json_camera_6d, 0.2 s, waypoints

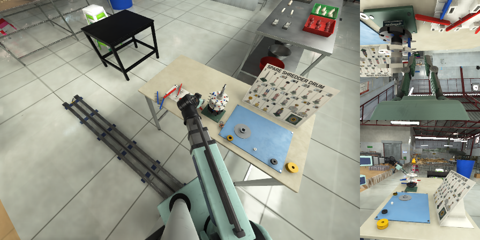R 139 -132 788, 47 -22 85, -79 -54 30, 22. Base. Camera 783, 0 -49 -87
{"arm": {"position": [0.139, -0.132, 0.788], "rotation": [-0.396, 0.813, 0.426, -0.786, -0.540, 0.300], "gripper": 0.022}, "base": [0.000, 0.000, 0.000]}

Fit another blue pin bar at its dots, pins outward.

{"arm": {"position": [0.049, -0.089, 0.844], "rotation": [-0.544, 0.820, 0.176, -0.757, -0.570, 0.319], "gripper": 0.022}, "base": [0.000, 0.000, 0.000]}
